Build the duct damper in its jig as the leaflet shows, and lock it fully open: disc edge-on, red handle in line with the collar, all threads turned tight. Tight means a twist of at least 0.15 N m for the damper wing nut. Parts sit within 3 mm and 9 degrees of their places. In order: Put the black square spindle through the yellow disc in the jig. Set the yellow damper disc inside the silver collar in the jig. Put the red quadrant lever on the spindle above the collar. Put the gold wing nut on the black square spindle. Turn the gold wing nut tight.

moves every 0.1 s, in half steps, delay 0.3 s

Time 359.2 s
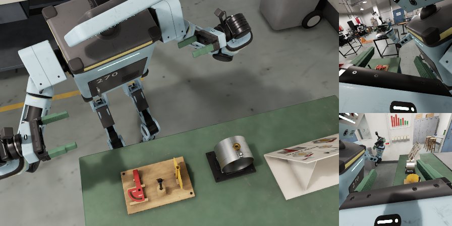C557 R428678358592507539540488409110e361745365 L511683435411508455462543582110e561746499

hold
R498492501e487490502 L498492501
R498474504499500498500e467466506 L498476504499500498500e496480498
R496456505497500500500e458442513 L498458504e493462497
R498446504497500500500e460430513 L498448504497500500500e493450500
R500442503e465428513 L500444503e496446501
R500454500e472438515 L500454500e492454503
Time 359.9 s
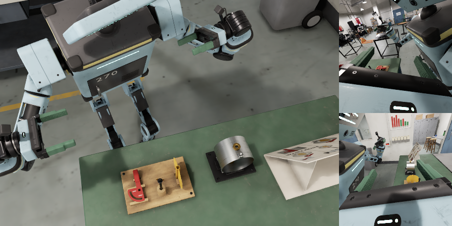C557 R427674359592507539540487409110e358742365 L511679436411508455463544581110e561743498

R499462498e477444519 L500460500e486456505
R502474496e479450525 L502472496e481464511
R503488493503500500500e477460526 L503488493503500500500e478474513
R504506492504500502500e483482517 L504502492504500502500
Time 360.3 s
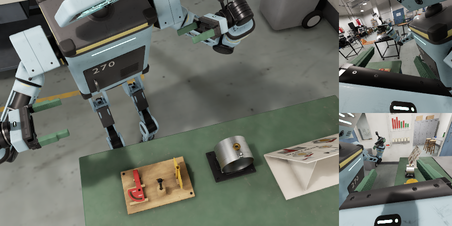C557 R427662359591507540540486410110e350726368 L511668436411508455463545581110e560732498

R504510495 L504506495
L502502499
hold
hold
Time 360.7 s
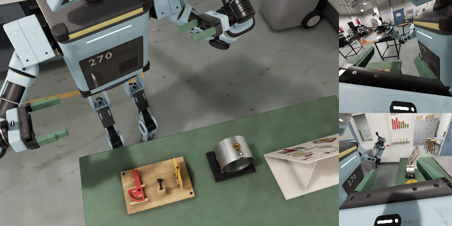C557 R428661358591507540541488409110e346718373 L511666435411508455462543582110e556727500

B500501500
B501503498
B502507496
B503512494
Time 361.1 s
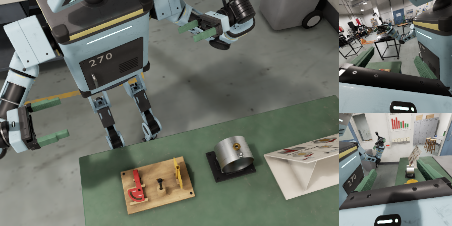C557 R428661358591507540540488409110e346718372 L511666435411508455462543582110e556727500

B504516493
B505519491
B506523489
B506525488
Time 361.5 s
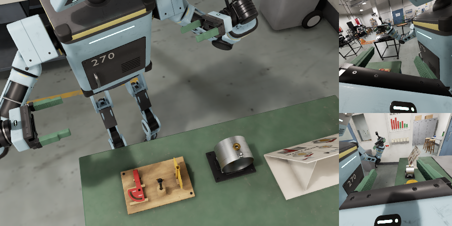C557 R430661359592507539539488409110e348718374 L514666435410508456464543582110e559727500

B507528486
B508531485
B509534483
B509536483
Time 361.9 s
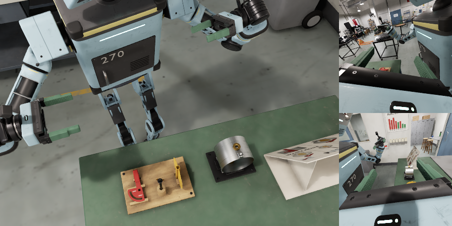C557 R437661362593507535536488407110e356718381 L525666435409508460467543584110e573727498

B509537482
B510537482
B510537481
B510538481
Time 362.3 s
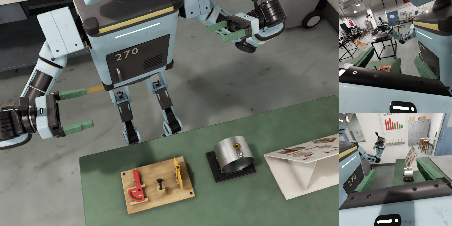C557 R445661366595507531531488406110e364718387 L536666434407508464471543585110e585727495

B510538481
B509537482
B509535483
B509533484
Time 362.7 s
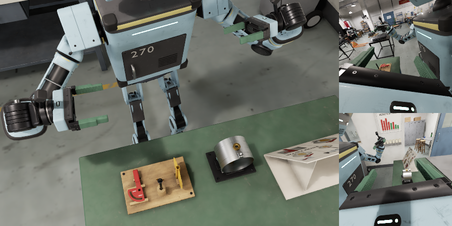C557 R457661370597507524525488404110e379718397 L552666432405508470476543587110e607727489

B508531485
B507530486
B507527487
B506524488
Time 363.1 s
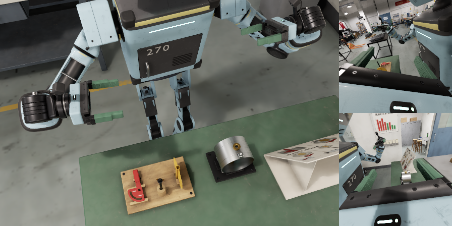C557 R466661372598507520521488403110e387718402 L563666430404508474480543588110e619727485

B505520490
B504516492
B503512494
B502508496
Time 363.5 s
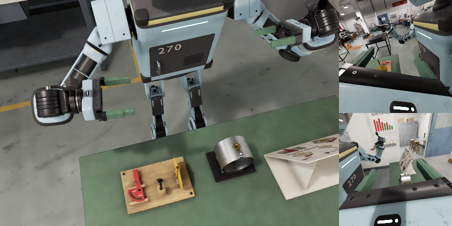C557 R473661374598507516517488402110e396718407 L573666428403508478484543589110e631727481

B501504498
hold
hold
hold
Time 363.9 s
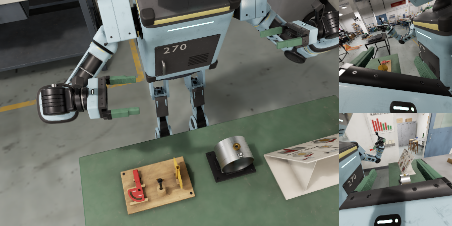C557 R476661375599507515516488402110e401718409 L577666427402508480485543589110e637727479

hold
hold
R504520485501500509494 L496484488501500509500
R506542471502500516485 L490466473503500518497
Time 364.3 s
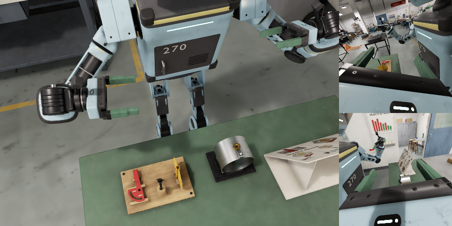C557 R476661375599507515515488402110e401718409 L577666427402508480485544589110e637727478

R507558461502498520500 L489450456507500527500
R508564455503498525491 L486440446509498533497
R506566457501498526500 L484440440510498535500
R504566458500498524490 L485444437511498536500
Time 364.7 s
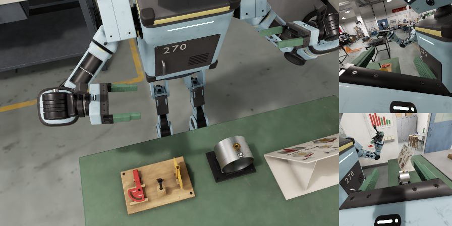C557 R477667371598515515517490402095e401717409 L575661423402499480481541589107e636727476

R503568459502498523500 L483452434513496535500
R502568462502498523492 L480458431516496533495
R499568461501496522500 L477466426519496533500
R498568462500496517492 L474474423519496533500
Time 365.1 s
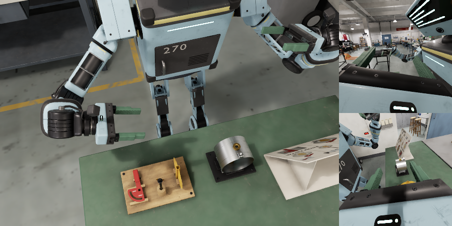C557 R478681361593533517520494402076e402714405 L572648410406476478471527592105e632727464

R496570463499498516500 L467482418519496533500
R496568463499498516492 L458492417520496532495
R495566465499498513500 L450506415521496529500
R495568465500498510494 L441516417520496528497
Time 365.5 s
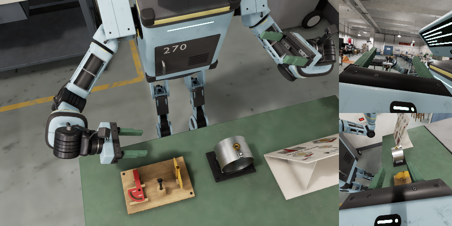C557 R478696352587546520523498403060e406713402 L566641393414457471465507593100e625728455

R495570465500500510500 L434528421520496525500e433524471
R495568465499500508493 L430538429519494523497e433526479
R496566466497500507500 L428546440518494522500e440528488
R499566471499498506497 L425554450518492519497e440528496
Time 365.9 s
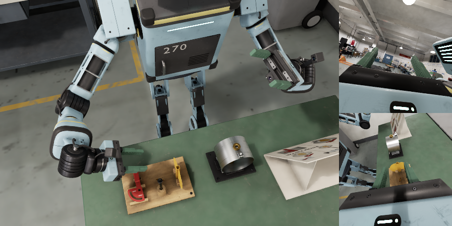C557 R477711344582553521525500403046e409714400 L554643375426445462463486592092e614730446

R509552481 L428560458517490517500e443530503
R516538491 L433566464516488516497e448530510
R519528499 L442576467517484510500e479518512
R517516503498502501500 L453572472517482507500e534486500
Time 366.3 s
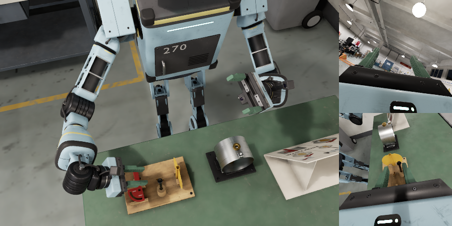C557 R477725338579557522526501404036e414715398 L538653363437440451462469587086e599736443

R515510504 L463578472520478503500e562462488
R510508503500500500497 L472592471522474499495e547468486
R504502499 L478598472523470494500
R500502500 L478596479523470491500
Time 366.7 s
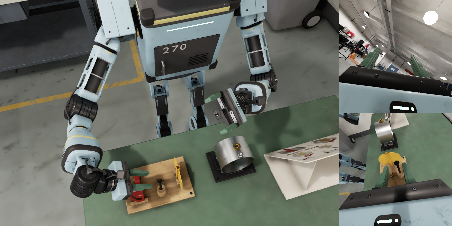C557 R481731337579558521526500403036e416717398 L526669357448442437455455578083e595739444

L478586486522472489500
L477586492522474487497
L476582497523474484500
L477578502523474484500
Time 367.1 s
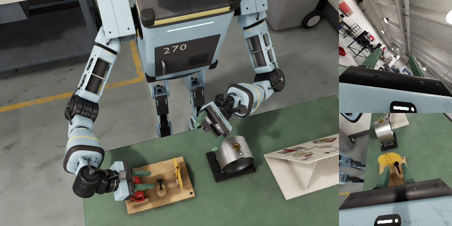C557 R481731337579557521526500403033e416718398 L521689352462456419438447558078e600736442

L476572507522476482500
L476568512522478482496
L476562515523478481500
L472560520524480478500
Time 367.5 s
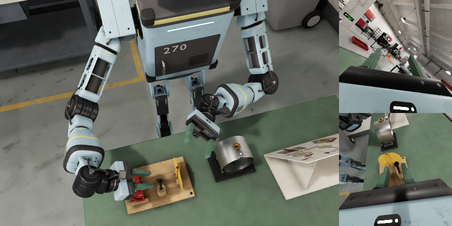C557 R481731338579557521526500403033e416718398 L516707352475473407422448535075e594739443

L473552524524480478500
L472548527522482479496
L472542530524482478500
L472538530527484479500
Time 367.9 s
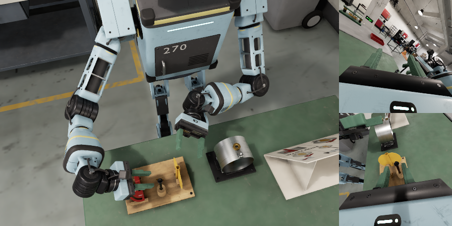C557 R481731338579557521526500403033e416718398 L511720355488492401411457514071e585742443

L472532532528486480500
L473528534529488482496
L475524535532488482500
L480520534533490484500
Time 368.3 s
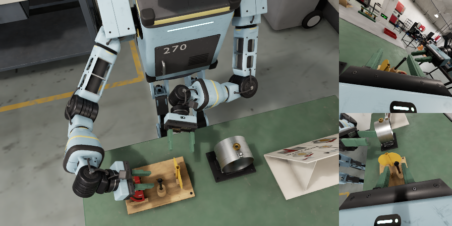C557 R481731338579557521526500403033e416718398 L505728362502511401405471495067e574744444

L486514525525494490500e469486490
L494506512e497480478
L498500501e510478473
L500504503504500499500e510480476
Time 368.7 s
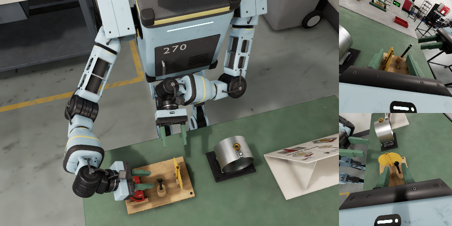C557 R481731338579557521526500403033e416718398 L500733369513532406403485482063e562743444

L495510513517498496500e491486487
L493514522526496491500e477490495
L494510516518498494500e485488489
Le505480479
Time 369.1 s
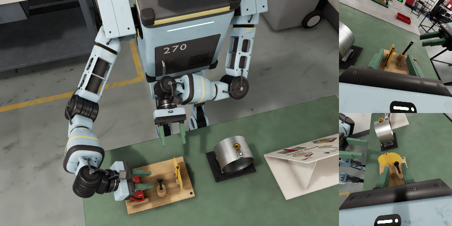C557 R482731337579557521526500403033e416718398 L500734370514536408403488480063e563739439

R502500499 L500502500503498500496e511476475
L500510507512498499500e500482483
L500528517525498494493
L500540510524498495500
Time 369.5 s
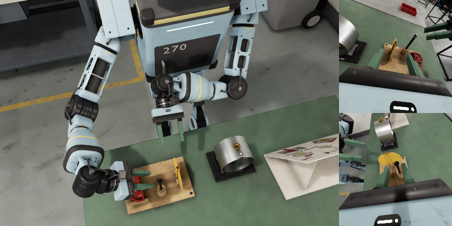C557 R482731337579557521526500403033e416717398 L499736373517545413403493477059e561734435

L502546499513498498500
L503538493506498498500
L502522496
L500508497
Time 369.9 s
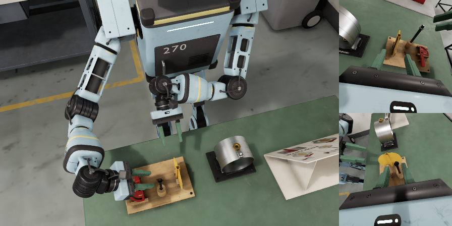C557 R481731338579557521526500403033e417718398 L499743375520556420403499475052e560734435

hold
hold
R510506503500500500480 L502512479500502500486
R521512505500502500500 L503524459500504500474
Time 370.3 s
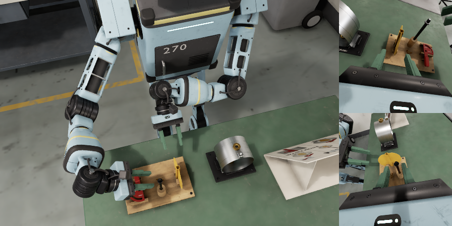C557 R482731337579557521526500403033e417718398 L499747374521557421403500474052e560736436

R529516506 L505528452
R531516505 L505526455498502501496
R526516506 L505524462
R519514506 L505522469
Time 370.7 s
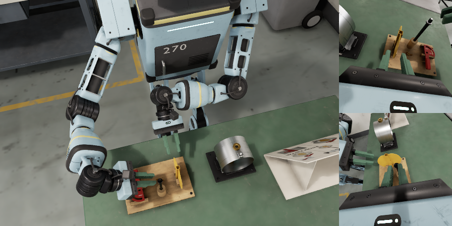C557 R484733338579557521525500403013e417719399 L500750368520557421403500476026e560735436

R512508504 L503514480
R507506503 L502508489
hold
R500504500 L500500497
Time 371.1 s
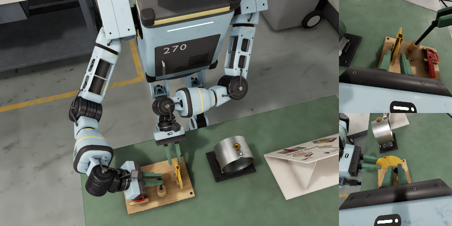C557 R490736339579557521525500403013e419721399 L501755360520557420403500476025e561734435

L499500498500500500475
hold
L500500500
hold
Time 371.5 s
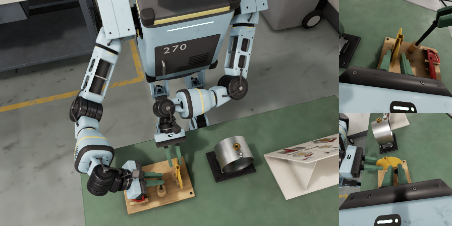C557 R490736340580557520525500403013e419721399 L501756359519557420403500476025e561734434

hold
R499504498501500502487
hold
hold
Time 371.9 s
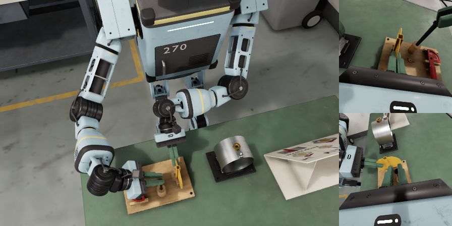C557 R490736340580557521525500403013e419721399 L502756359520557420403500476001e560734434

hold
R498504501
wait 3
R500486500 L497486500
R500466500 L500470503
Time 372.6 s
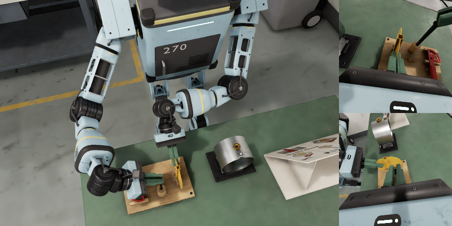C557 R490736340579557521525500403007e419721399 L502756359520557420403501476001e560734434

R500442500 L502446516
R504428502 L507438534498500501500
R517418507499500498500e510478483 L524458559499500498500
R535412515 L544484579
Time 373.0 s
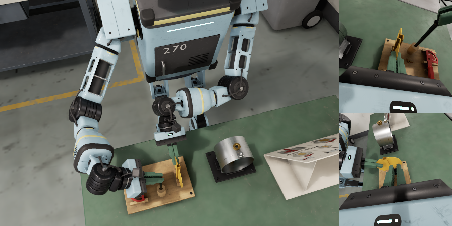C557 R490731340579558521525500403007e419720399 L502752360520557420403501476001e561733434

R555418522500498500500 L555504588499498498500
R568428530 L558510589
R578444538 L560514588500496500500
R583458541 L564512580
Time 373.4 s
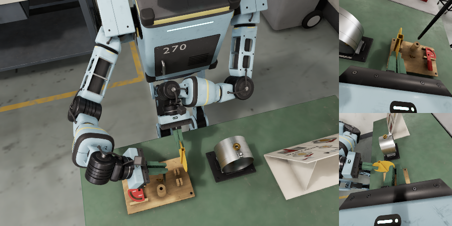C557 R495713342579557520525500403007e421715395 L508745374520557420403501476001e567735435

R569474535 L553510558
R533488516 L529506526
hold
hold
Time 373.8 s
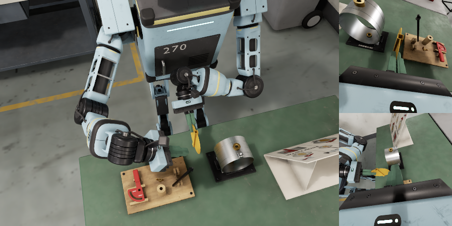C557 R512702350579558521526500403000e428712391 L521747392521557420403500475001e580742442

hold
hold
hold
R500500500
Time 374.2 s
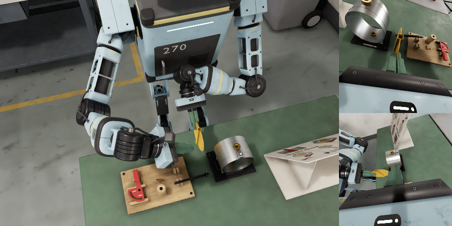C557 R514701351579557521526500403000e430712391 L522748393521557421403500475001e583743444

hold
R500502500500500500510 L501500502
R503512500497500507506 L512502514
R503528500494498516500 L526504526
